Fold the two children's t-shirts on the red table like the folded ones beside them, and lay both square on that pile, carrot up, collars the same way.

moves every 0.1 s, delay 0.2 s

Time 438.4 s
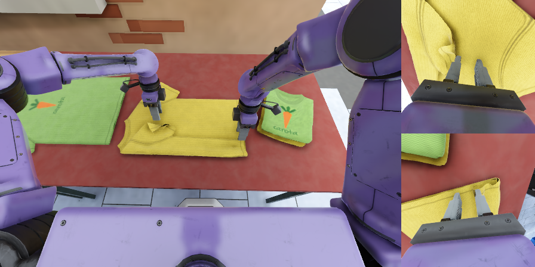C562 R540641328500598478498478402034e549519292 L456641350499597478501522597034e407553304 E500562

R500498525509500500500 L500499526510500500500e502504502
R500497527506500500500 L501498527507500500500
R501496528504500500500 L501496528504500500500
R500495529504500499500 L501495529503500500500
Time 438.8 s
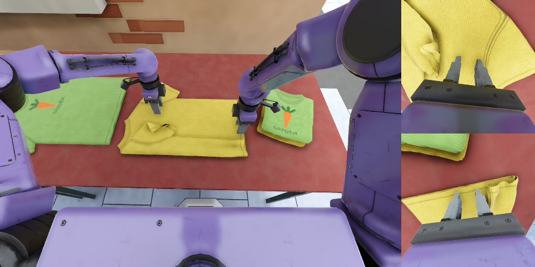C562 R540641336500600493498493400034e548518291 L456641359500600493501507600034e407552304 E500562

R500495529 L502495529503500500500
R499496529503500500500 L502495528504500500500
R500497529503500500500 L502496528
R500499529 L502498528
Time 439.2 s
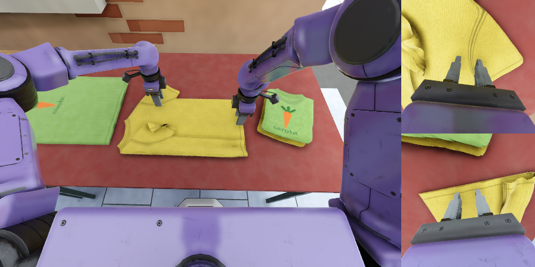C562 R540640345501600497498497400034e548521293 L456640368500600497501503600034e411554306 E500562

R501500529 L501501528501500500500
R500502528501500500500e499515513 L501502528
R500503528e499517513 L501504527
R500505527e499519514 L502505527
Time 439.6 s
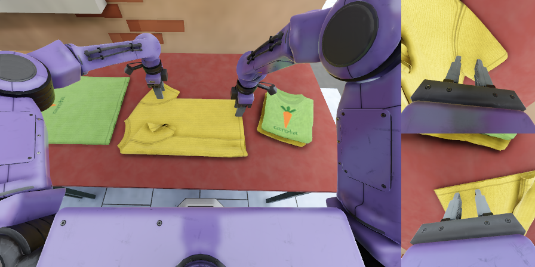C562 R540639355501600499498499400034e549524297 L457639377500600499501501600034e417557309 E500562

R501506527e501521514 L502506526501500500500
R501507526 L501507525
R501506518 L501505517
L500503509
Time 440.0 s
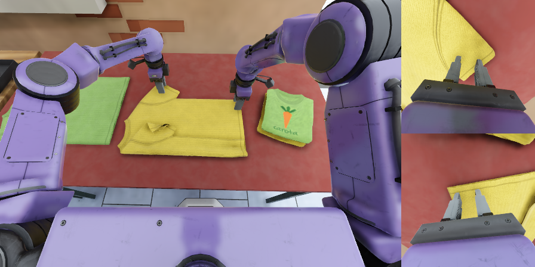C562 R540641365501600499499499400034e549532302 L457641388500600499501501600034e428565313 E500562

hold
R500499500
hold
hold
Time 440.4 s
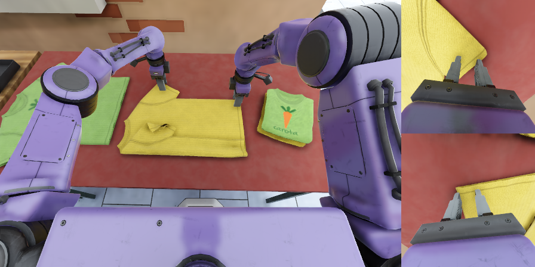C562 R540642368500600500498500400034e549535304 L457642391500600500501500600034e431568313 E500562

R501503501 L501503500
R502507501 L502508500500501500500
R502511501500500501500 L502512499
R502512501 L501512500
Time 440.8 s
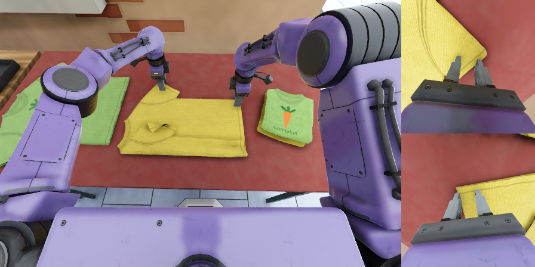C562 R540642369500600500498500400034e549535304 L457642391500600500501500600034e431568313 E500562

R501511500 L500511500
R500508499 L500508500
R500506499 L500507499
L500506500
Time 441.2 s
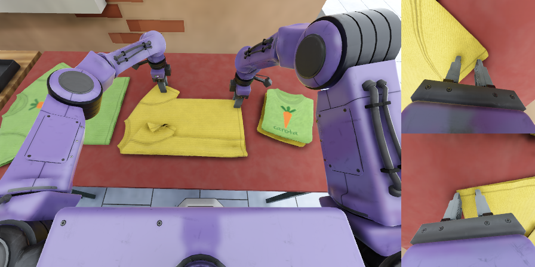C562 R541646369500600500498500400034e550537305 L458646391500600500502500600034e433570314 E500562

R500505500 L500505500
R500505500500500500500
R500504500
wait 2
R500504500500500500493 L500504500499500500493
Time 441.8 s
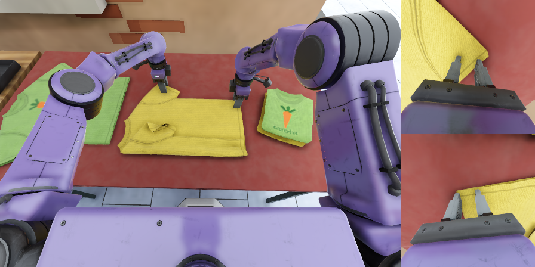C562 R541646370500600500498500400034e550537306 L458646392500600501502499600034e433570314 E500562

hold
hold
R500504500500500500493 L500504500500500500493
hold
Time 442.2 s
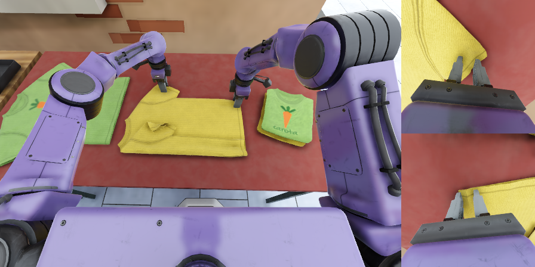C562 R541646369500600500498500400027e550537306 L458646391500600500502500600027e433570314 E500562

R500504501500500500493 L500504500500500500493
hold
R500503501500500500495 L500504500499500500495
hold
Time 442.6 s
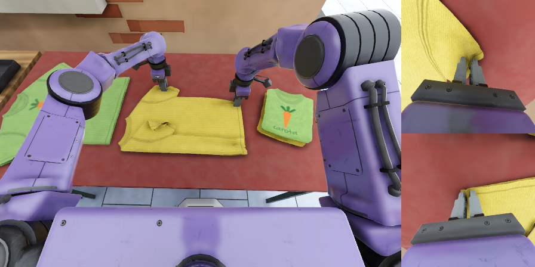C562 R541646369500600500498500400013e550537306 L458646391500600501502499600013e432570314 E500562

R500503500500500500497 L500504500499500500497
R500504501
hold
hold
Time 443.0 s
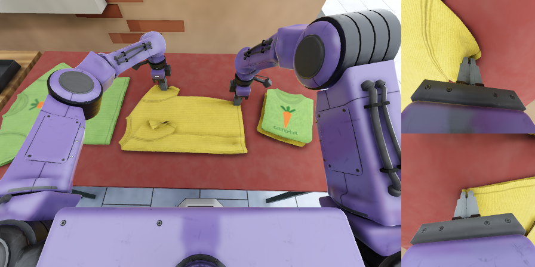C562 R541646369500600501498501400004e550537306 L458646391500600500502500600004e433570314 E500562

R500503500 L500504501500500500497
R500503500500500500504
hold
L500504500499500500504
R500504501
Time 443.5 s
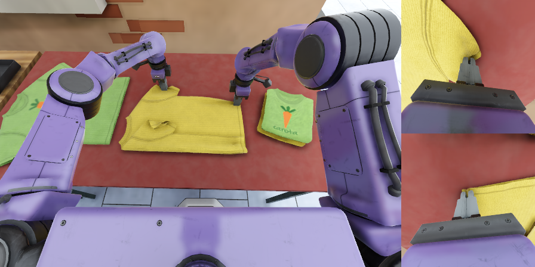C562 R541646369500600501498501400004e550537306 L458646391500600501502499600003e432570314 E500562

hold
hold
hold
R500503500
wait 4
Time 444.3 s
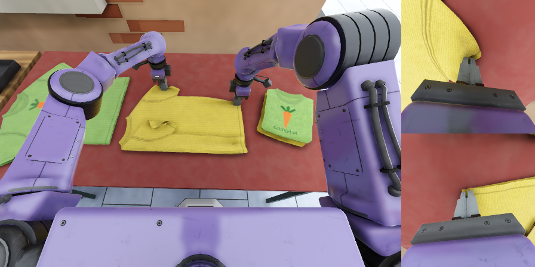C562 R541646369500600501498501400004e550537306 L458646391500600500502500600004e433570314 E500562

Re493502500
Re489502499
R500502500500500500500e486501497 L499500498501500500500
R500500499502500500500 L499495494502500500500
R500497497504500500500 L499489490504500500500
R500494496505500500500 L499484486505500500500
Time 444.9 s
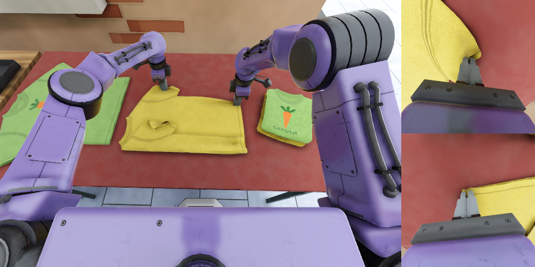C562 R541646369500600501498501400004e547537305 L458646391500600500502500600004e432569314 E500562

R500492494506500500500 L499480483506500500500
R500491494506500500500 L499479481506500500500
R499491494507500500500 L499479480506500499500
R499491494507500500500 L500479480507499499500
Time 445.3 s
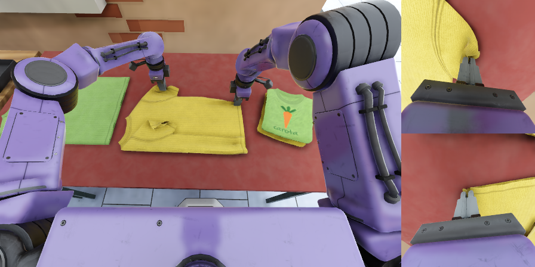C562 R541644368500600506498506400004e545533302 L458641387500600506502494600004e423560311 E500562

R499491494507500500500 L499479478507499499500
R500491493508500500500 L500478477508500500500
R500491492509500500500 L499478475508500500500e475476480
R500490491510500500500 L500478474509500500500
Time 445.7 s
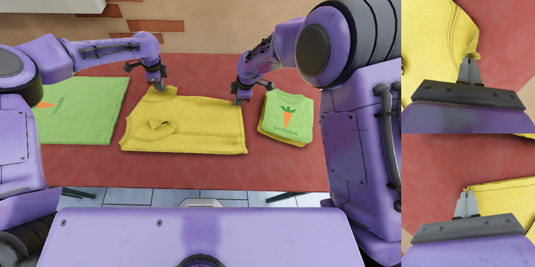C562 R541641366500599514498514401004e544528298 L457634380500599514501486599004e414550306 E500562

R500490490510500500500 L500478472509500500500
R500490490510500500500 L499478472510500500500
R500491490510500499500 L499480471510500500500
R500493490510500499500 L499485471510500500500
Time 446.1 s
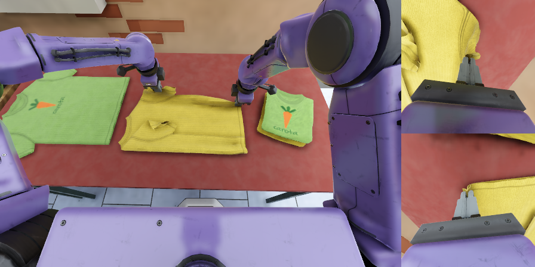C562 R540638363500597524498524403004e543523293 L457627372500597525502475597004e406542299 E500562

R500496490511500499500 L500491471509500500500e482488479
R500499490512500500500 L500498471508500500500
R500501491513500500500 L500504472508500499500
R500502491513500500500 L500510473508500500500
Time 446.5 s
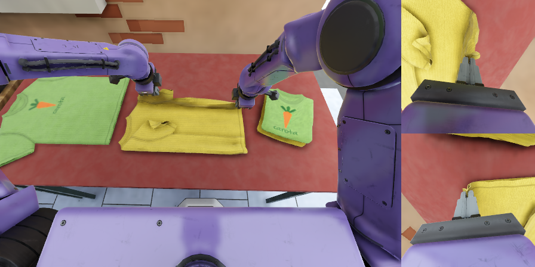C562 R541636360501594535498535406004e542518289 L457621362500593536502464593004e400535291 E500562

R500503492513500500500 L500513474507500500500
R500504492513500500500 L499516474507500500500
R500505493512500500500 L499517475507500500500e491506496
R500505493512500500500e501503504 L500516476507500500500
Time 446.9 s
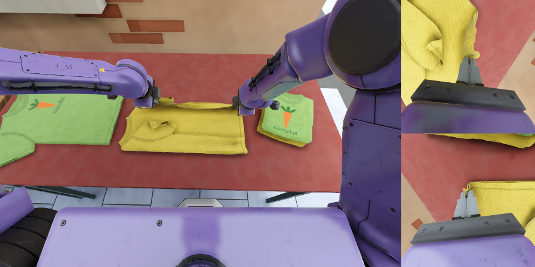C562 R541636357501587549498549413004e542516286 L457624353500590544501456590004e396534287 E500562

R499505493511500500500e502504506 L500516478508500500500
R500505494511500499500e503505507 L500515479509500500500
R500505495511500499500e503506508 L500515480511500500500
R500505495510500500500e503508509 L500514482511500500500
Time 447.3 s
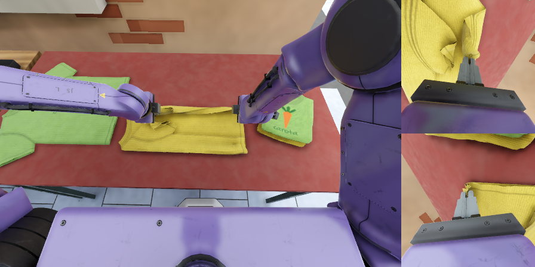C562 R540638354500580560498560420004e542517287 L457629345500586552501448586004e393536286 E500562

R500505495509500500500e502508510 L500513483511500499500
R500505496509500500500e502509511 L500513485510500499500
R500505496508500500500e502510511 L500513486510500500500
R500505497508500500500e502510511 L500513488509500500500
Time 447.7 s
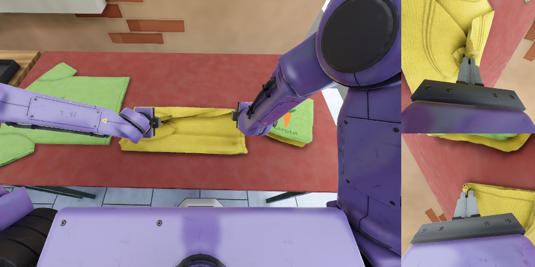C562 R540639353501572569499569428004e543519290 L457634338500579562501438579004e391541287 E500562

R500504498506500500500e502508508 L500510491507500500500
Re501506505
L500503498
hold
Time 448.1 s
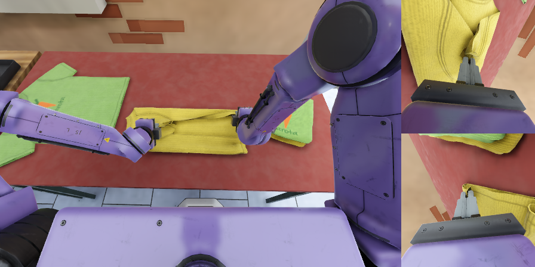C562 R540641352501566575499575434004e544523294 L457638334501572570501430572003e391546290 E500562

hold
hold
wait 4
R500498498499500500530e505497500 L500500500500500500531
R500497496497500500500e510494499
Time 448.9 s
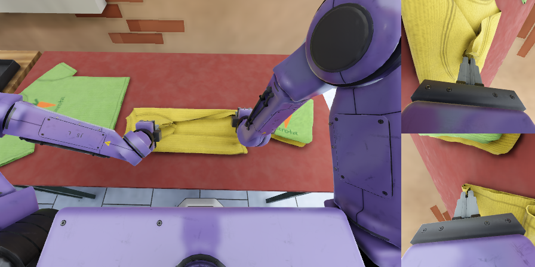C562 R540641351501565576499576435004e544523294 L457639334501571570501430571003e391547290 E500562

Re510494499
hold
hold
hold
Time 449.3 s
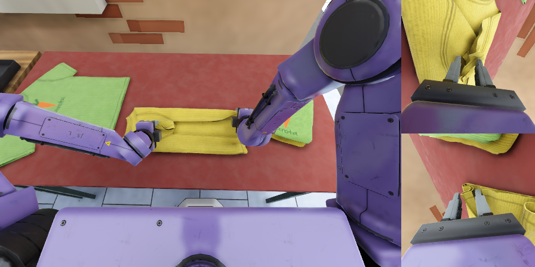C562 R540641351501567575499575433034e546522294 L457639334501571570501430571034e391547290 E500562

hold
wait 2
R501500500495500500500 L500500500496500500500
R501500500490500500500 L500500499491500500500
R501500500486500500500 L500500500488500500500
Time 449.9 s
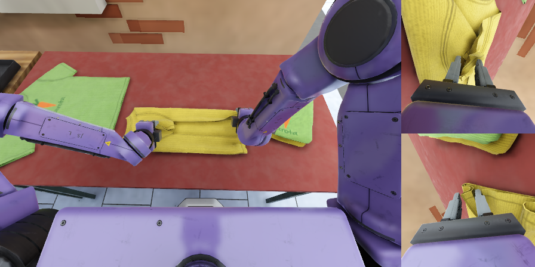C562 R540641351501567574499574433034e547522294 L457639334501571570501430571034e391547290 E500562

R501500499485500500500 L501500499486500500500
R501500499485500500500 L501500499486501500500
R500500499485501500500 L500501499486500500500
R500500499484500500500 L500501499486500500500
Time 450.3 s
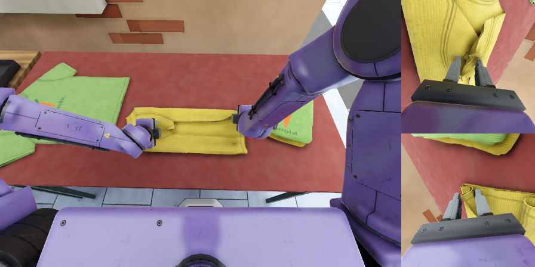C562 R541641350501577563499563423034e549518291 L457639333501580560501440580034e392542289 E500562

R500500499484500501500 L500501499486500500500
R501500499485500501500 L500500499486500500500
R500500498487500501500 L501500499487500500500
L501500499491500500500
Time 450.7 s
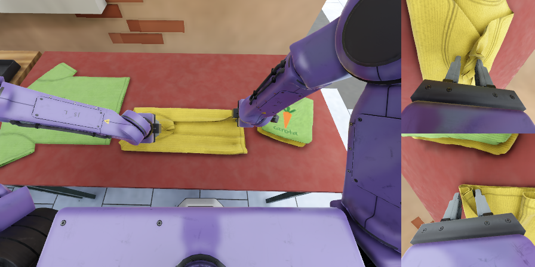C562 R541641350501587549498549413034e545517288 L457640333501589546501454589034e394538288 E500562

hold
hold
hold
hold
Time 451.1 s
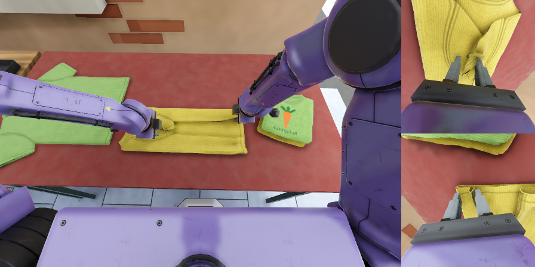C562 R541641350500591540498540409034e542517287 L457640333501593537501463593034e395537288 E500562

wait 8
R500501499496500500500e521499506 L500500499497500500500e499502500
R500501498490500500500e555501516 L500500499493500500500
R501501498485500499500e580506523 L500501499489500501500
R506499501483501498500 L500501499487501501500
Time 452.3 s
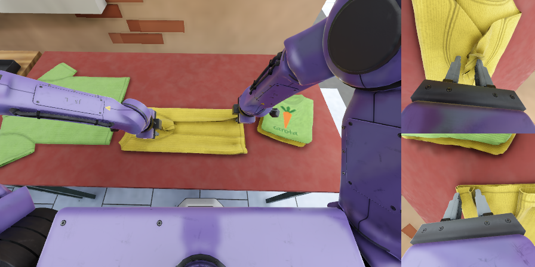C562 R541641350500592540498540408034e543517287 L457640333501593537501463593034e395537288 E500562

R513497506484502495500 L501501498486501500500
R516495511487503495500 L501501497486500500500
R509497504488502498500 L501500495485500500500
R502499495487500500500 L499501492485500500500
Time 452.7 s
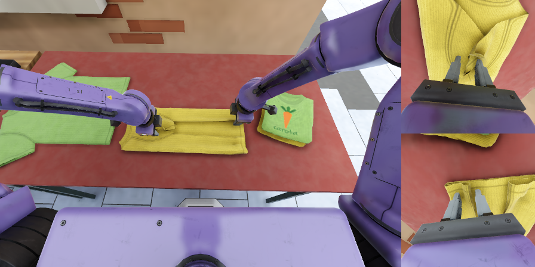C562 R539642347498597522499522403034e564519294 L457640332500597524502476597034e396537289 E500562

R499500491486500500500 L498501490485500500500
R500501490486500500500 L498501489486500500500
R500501489486500500500 L499501489486500501500
R500501489486500501500 L499501489486500501500
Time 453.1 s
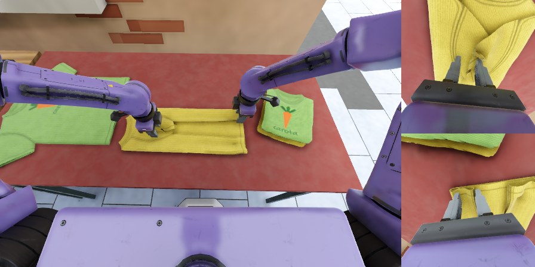C562 R541641347500600506498506400034e577526298 L457640330500600505502495600034e398538291 E500562

R499500489489500500500 L499501488487500500500e501508505
R500501490493500500500 L499501487491500500500e498506502
R500500490496500500500 L499501486494500500500
R500500490 L499501484496500500500
